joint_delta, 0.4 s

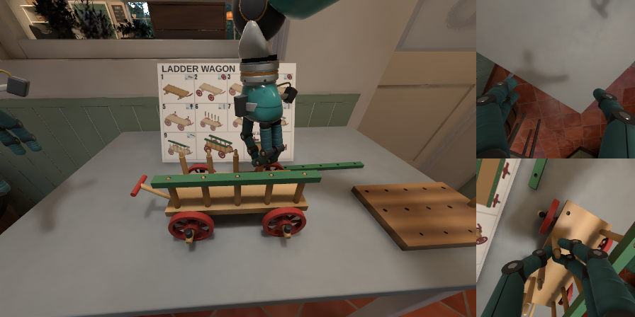R joints 99 35 -99 86 -82 70 39, 466 -62 855, -4 -7 -100, -86 -50 7, 0, tips 0 -10 145, 12 11 147, -12 2 144. L joints 73 83 -76 102 -88 72 -112, 439 379 881, 1 0 -100, -85 -53 0, 118, tips 0 69 145, 12 -67 147, -12 -67 147. Torso joints 479. Base. Head -3 36. Camera 196 -4 1050, 81 -4 -58, -5 -100 0

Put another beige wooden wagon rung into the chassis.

R501501501501501501500508t500495499i500504500m500505500 L500500500500500500500501t500500500i500500500m500500500 E500500
